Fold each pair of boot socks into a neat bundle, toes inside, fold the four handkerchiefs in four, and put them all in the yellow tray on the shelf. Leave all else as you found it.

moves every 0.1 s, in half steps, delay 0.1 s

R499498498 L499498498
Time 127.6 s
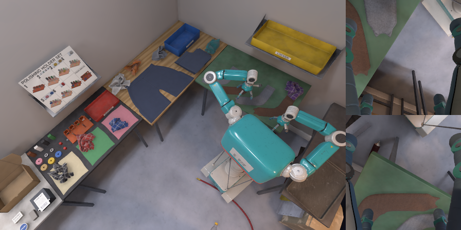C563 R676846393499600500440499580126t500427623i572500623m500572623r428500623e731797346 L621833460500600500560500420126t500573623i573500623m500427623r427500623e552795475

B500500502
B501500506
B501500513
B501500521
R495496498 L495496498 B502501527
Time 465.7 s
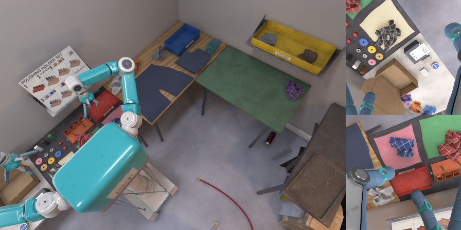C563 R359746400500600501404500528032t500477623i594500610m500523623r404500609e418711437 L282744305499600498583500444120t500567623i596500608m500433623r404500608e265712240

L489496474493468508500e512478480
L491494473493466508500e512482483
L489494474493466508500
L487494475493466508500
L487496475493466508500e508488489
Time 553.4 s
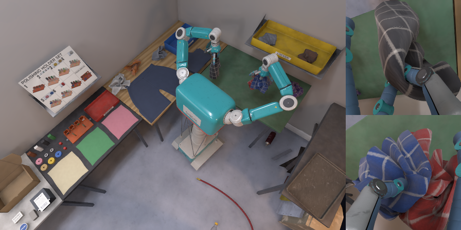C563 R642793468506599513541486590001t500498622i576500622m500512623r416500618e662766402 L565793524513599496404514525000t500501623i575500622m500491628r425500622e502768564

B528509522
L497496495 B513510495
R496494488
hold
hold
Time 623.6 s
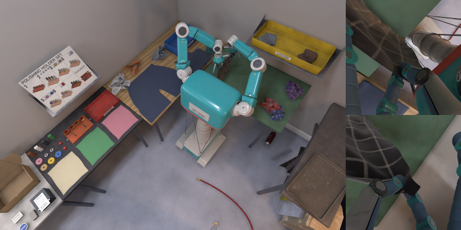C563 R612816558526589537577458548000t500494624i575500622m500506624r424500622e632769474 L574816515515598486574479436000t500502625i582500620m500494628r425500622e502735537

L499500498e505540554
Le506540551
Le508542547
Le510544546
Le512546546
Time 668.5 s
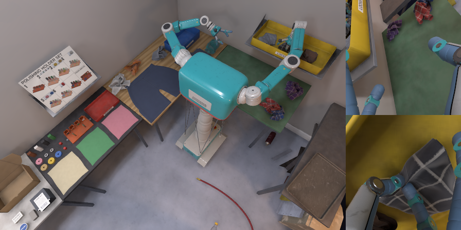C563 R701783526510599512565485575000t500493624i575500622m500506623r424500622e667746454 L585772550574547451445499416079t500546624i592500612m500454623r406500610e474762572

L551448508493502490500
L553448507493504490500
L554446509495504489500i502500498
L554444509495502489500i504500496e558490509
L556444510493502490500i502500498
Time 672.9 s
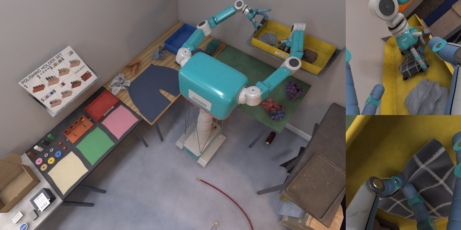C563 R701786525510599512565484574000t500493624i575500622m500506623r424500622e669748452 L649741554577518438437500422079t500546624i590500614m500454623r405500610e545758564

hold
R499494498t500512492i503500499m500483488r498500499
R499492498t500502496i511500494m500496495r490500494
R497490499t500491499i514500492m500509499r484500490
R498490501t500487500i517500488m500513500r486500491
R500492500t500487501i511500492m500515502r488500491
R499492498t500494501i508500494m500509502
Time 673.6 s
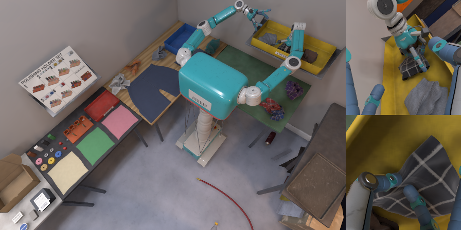C563 R701785525510599512565484574013t500486622i589500615m500512622r411500614e669747453 L649741554577518438437500422079t500546624i590500614m500454623r405500610e545758564

R499492498m500503501
R500490500
R498492501497500499500
R497492499
hold
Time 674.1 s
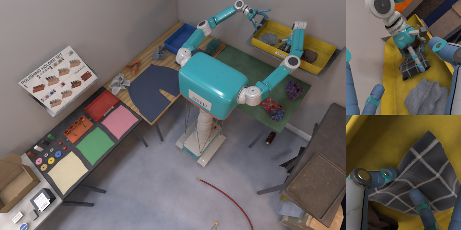C563 R701784526510599512565484574027t500480623i595500609m500520623r404500609e668746454 L649741554577518438437500422079t500546624i590500614m500454623r405500610e545758564

R501494497
hold
hold
R497492499502498499500
R500482500504498498500
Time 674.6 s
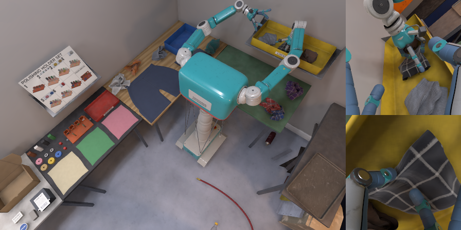C563 R701783526511599511565485574027t500480623i595500610m500520623r404500609e667746455 L649741554577518438437500422079t500546624i590500614m500454623r405500610e545758564

R504468503507500496500
R503456505510500493500
R504450507510500493500
R505450506510500493500
R502462504508500494500
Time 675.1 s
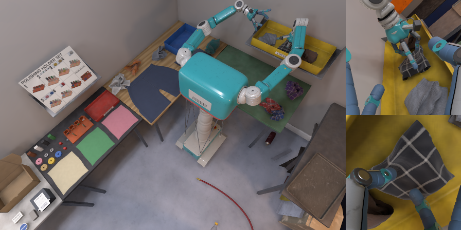C563 R702775527515597517564477574027t500480623i595500610m500520623r404500609e667742453 L649741554577518438437500422079t500546624i590500614m500454623r405500610e545758564

R501476502504500496500
R500486500
hold
hold
hold
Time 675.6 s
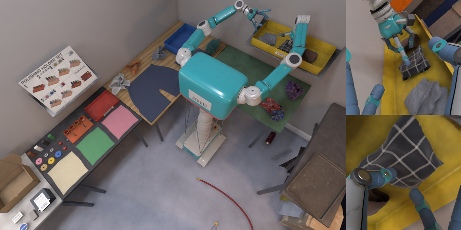C563 R703770528518596521563473573027t500480623i595500610m500520623r404500609e667740453 L649741554577518438437500422079t500546624i590500614m500454623r405500610e545758564

hold
R501498493 B500500501
L496496500 B500500503
R501498493e504494491 L492496502 B500500506
R501496493500502500500 L489496505500498500500 B500500510
R501494488 L486496507 B500500513
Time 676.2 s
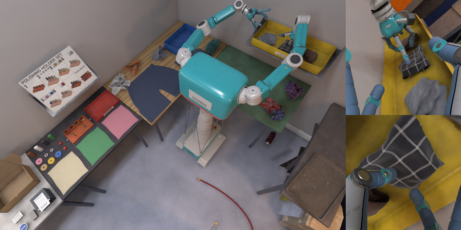C563 R703770529518596521563473573027t500480623i595500610m500520623r404500609e668740452 L648741555577518439438500422079t500546624i590500614m500454623r405500610e544758564

R504496485502502499500 L484498508499496498500 B500501515
R509498478502504499500 L487498506 B500501516
R512500471500506500500 L491498504 B500502517
R513498469500506500500 L491496504 B500503519
R514496466500506500500 L491496504500498500500 B500504520
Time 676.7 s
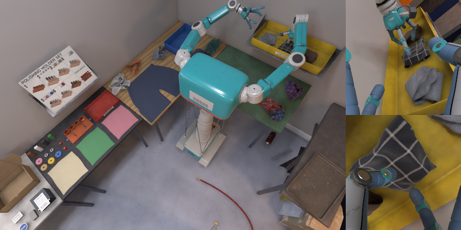C563 R701770532517596522561472574027t500480623i595500610m500520623r404500609e672740453 L639741562582517445444500417079t500546624i590500614m500454623r405500610e534759565

R516496461500508500500 L489496505 B500504521
R519498457500508500500 L490496503 B500505522
R520498456500508500500 L492496502 B500506523
R520498456500508500500 L492496502 B500507523
R520496454500508500500 L492498502 B500508524
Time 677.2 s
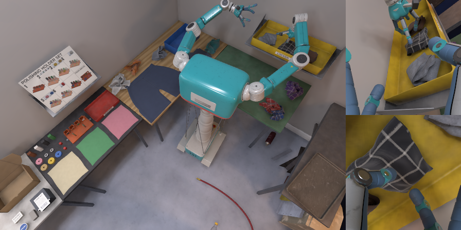C563 R701770533517596522560472575027t500480623i595500610m500520623r404500609e678741454 L628741570586517453452500412079t500546624i590500614m500454623r405500610e524759564

R520496452500510500500 L491498500500498500500 B500509524
R520498452498510501500 L491496500 B500511524
R522498451500508500500 L494496501 B501512524
R521498453501508502500 L494498501 B501513524
R521498453501510502500 L496498500 B501514522
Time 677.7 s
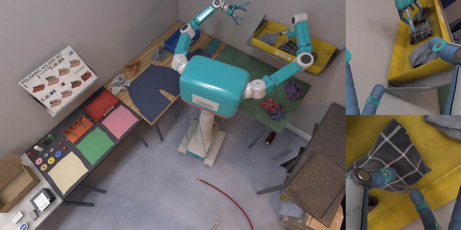C563 R700770534517596522560472575027t500480623i595500610m500520623r404500609e685742453 L615740577591517461461500408079t500546624i590500614m500454623r405500610e513760561

R522496451500510500500e517494458 B501514522
R520496454500508500500 B502515521
R518496460500508500500 B503516520
R517498462500506500500 L500498500500502500500 B503517517
R517498462500506500500 L504498498 B503518514
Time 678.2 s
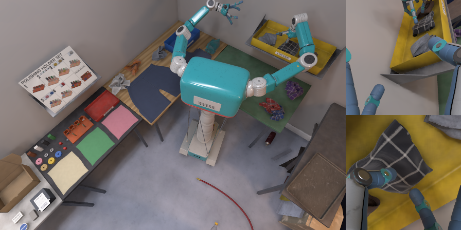C563 R700770533517596522560472575027t500480623i595500610m500520623r404500609e690741452 L606741580593517468467500405079t500546624i590500614m500454623r405500610e504760557

R516496461500508500500 L507496492503502501500 B503518514
R512496467 L503496492503502501500 B504519512
R510496475500504500500 L504498496500502500500 B504520509
R510498479500504500500 L506498499499502498500 B504520504
R511498477500504500500 L513496494500504500500 B504520502
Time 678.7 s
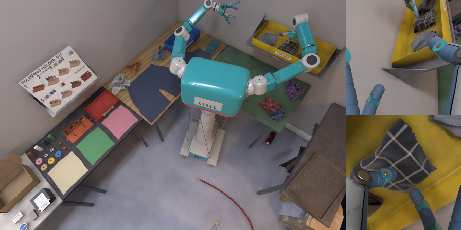C563 R701770531518596522561472574027t500480623i595500610m500520623r404500609e693741450 L603741582594517470469500405079t500546624i590500614m500454623r405500610e502759554

R508498480500504500500 L511494490
R502496486 L509496491500502500500
R500496491 L504498496
R502498495
L502498499
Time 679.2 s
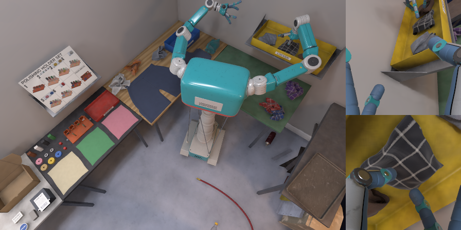C563 R702770528518596522562472573027t500480623i595500610m500520623r404500609e694741448 L605740581593517468468500405079t500546624i590500614m500454623r405500610e505759554

R501496497500502500500
hold
R499496498500500500500
R499498498
hold
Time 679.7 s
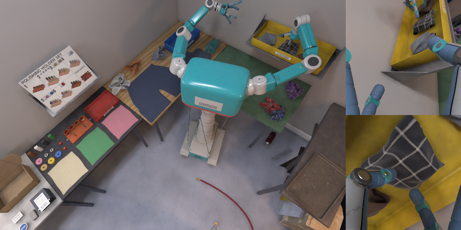C563 R702770528518596521563472573027t500480623i595500610m500520623r404500609e694741448 L605741581593517468468500405079t500546624i590500614m500454623r405500610e505759554

Rt500499501m500502501r500500501 B500500500
Rt500487504i496500504m500513504r505500505
Rt500471504i487500509m500532504r514500510
Rt500455500i481500512m500545500r520500513
R504498500t500461496i482500510m500540496r518500510 L505500502
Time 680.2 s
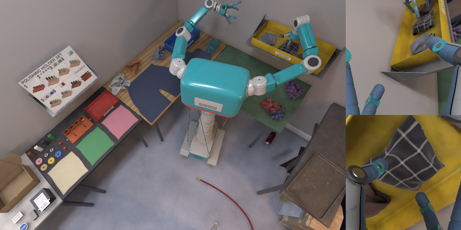C563 R702769527518596522563472573067t500459628i587500616m500540628r413500616e694741447 L604740580593517469468500405079t500546624i590500614m500454623r405500610e504759553

Rr510500504
R499496494r503500500
Rr499500498
R496496500r497500497 L495496498
R499498503i501500500r495500497
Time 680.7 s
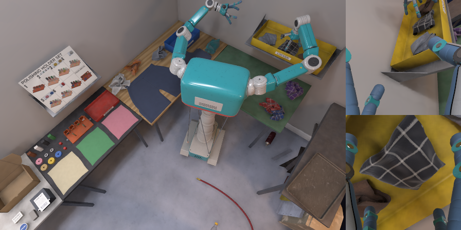C563 R702769527518596521563472573126t500427623i573500623m500572624r431500626e694741447 L605740581593517468468500405079t500546624i590500614m500454623r405500610e505758553

Ri506500497r488500493
Ri514500492r484500491
Ri515500491r480500487
Ri517500488
Ri512500491r490500492
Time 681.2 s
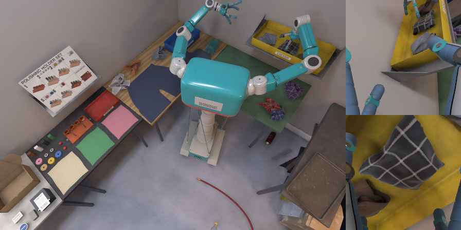C563 R703769528518596521563472573126t500427623i586500616m500572623r412500615e694741448 L605740581593517468468500405079t500546624i590500614m500454623r405500610e505759554

Rr494500496
hold
hold
Rt500508500m500493500 L499498494
Rt500512500m500488500 L500498491500502500500
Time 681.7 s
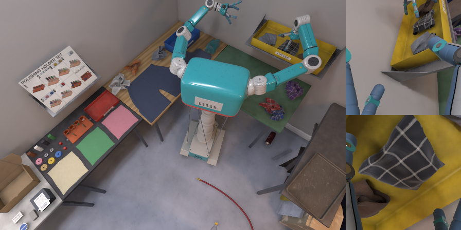C563 R703770528518596521563472573126t500428623i596500609m500572623r404500609e694741448 L605740581593517468468500405079t500546624i590500614m500454623r405500610e505759554

R496496497498500501500t500511499 L502498486499504498500
R496496497496500502500t500509499m500490499 L503498479499506498500
R498498496496500504500t500506500m500490500 L503500471499508498500
R497498495496500504500t500505500m500489499 L506500468499508498500
R497496495496500504500t500505500m500489500 L509502464499510498500
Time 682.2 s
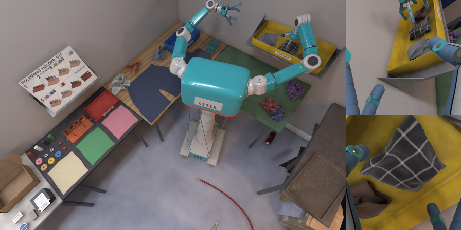C563 R702770528516597519563476573097t500444623i596500609m500554623r404500609e693741449 L606741576592516464463500407079t500546624i590500614m500454623r405500610e505760554

Rt500506500m500488500 L508502462498510496500
R496496497495500503500t500507500m500488500 L506502463498510496500
R496496496496502504500t500508500m500488500 L507500465499510498500
R496498497496502504500t500508500m500488500 L507500465499510498500
R499498494496500504500t500508500m500488500 L508502462498510496500
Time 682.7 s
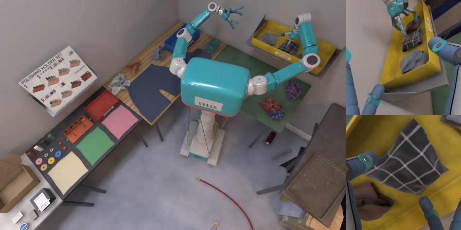C563 R701769527512598515565481574070t500454623i596500609m500537623r404500609e693741450 L608742567588513455455500411079t500546624i590500614m500454623r405500610e506763553

R497496495495500503500t500511500m500488500 L511502463498510496500
R496496497495500503500t500512500m500488500 L510502466499510498500
R496496497496500504500t500512500m500494500 L510502466501510497500
R498496496496500504500t500512500m500495500 L512502465498510496500
R497496495496500504500t500508500m500498499 L513502464498512496500
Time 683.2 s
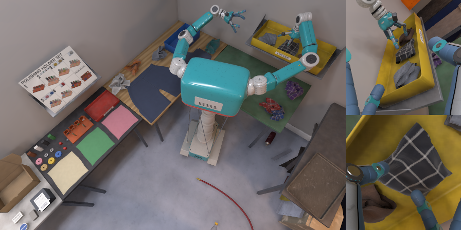C563 R701770526509599510565486575040t500469623i596500609m500523623r404500609e692741453 L610744559585511448448500415079t500546624i590500614m500454623r405500610e508766553

R497498495496500504500t500503498i499500501m500491497r501500501 L512502467499512498500
R498498496495500503500t500503500i501500500m500499500r500500499 L513502469499510498500
R498498496495500503500t500504499i500500501m500496499r501500500 L513502469499508498500
R498498496496500504500t500508497i496500503m500491496r503500502 L512504467499508498500
R498498496496500504500t500502501i499500500m500502501r499500499 L514504466498510496500
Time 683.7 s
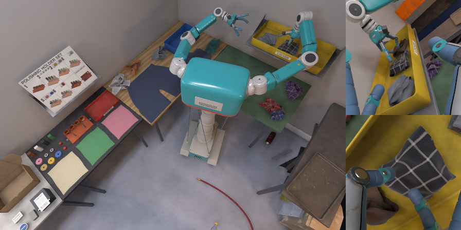C563 R700770526505600506565492575026t500478623i597500608m500518622r405500609e691741455 L614745550580508440440500420079t500546624i590500614m500454623r405500610e513769551

R498498496497500504500t500501500i501500499m500499500r499500500 L516504465498510496500
R498498496497500504500t500498502i503500498m500506503 L515504468497510499500
R497500495495500503500r499500499 L515502468497510499500
R496500496495500503500e496492504 L517502467499510498500
R498500496496500504500m500502500e496490504 L517502467499508498500
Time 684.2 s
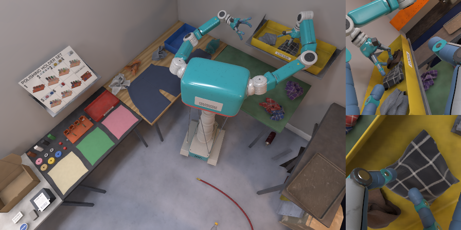C563 R700770525501600501566498576025t500480623i597500608m500518623r405500609e691741456 L618747541573505432432500427079t500546624i590500614m500454623r405500610e518771549

R498500496496500504500r497500497e496494502 L517504467499508498500
R498502496496500504500r497500497e496496506 L518504469498510496500
R498502496496500504500 L518504469496510497500
R498502496496500504500r497500497 L518504469497510499500
R498502496495500503500 L518504469499508498500
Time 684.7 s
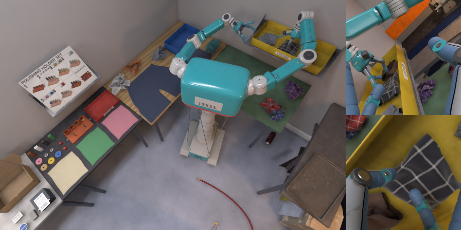C563 R699771525497600497565504576026t500480623i596500608m500520623r407500611e690739458 L623748533567502426426499433079t500546624i590500614m500454623r405500610e524772546

R498502496495500503500 L518504469499508498500
R498502496497500504500 L517504471499508498500
R498502496497500504500e498492501 L517502476499508498500
R498500496e498490501 L514502479499506498500
R498498496498502501500e498494501 L508500485499504498500
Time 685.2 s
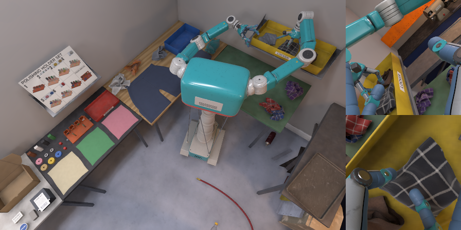C563 R699773524494600493565509575026t500480623i596500608m500520623r407500611e689739459 L628750526561501421421500439079t500546624i590500614m500454623r405500610e531772542

L504500489
L502498495500502500500
hold
L499496498
hold
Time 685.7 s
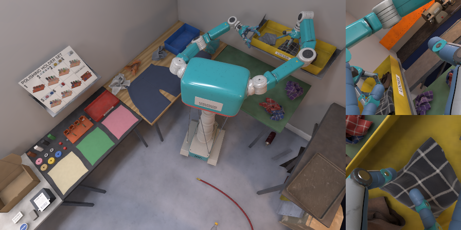C563 R699773524494600493566510575026t500480623i596500608m500520623r407500611e689738459 L629750525560500420420500440079t500546624i590500614m500454623r405500610e533772541

R499500498
R498510496
R496522497498498501500
R496526497
R496526497
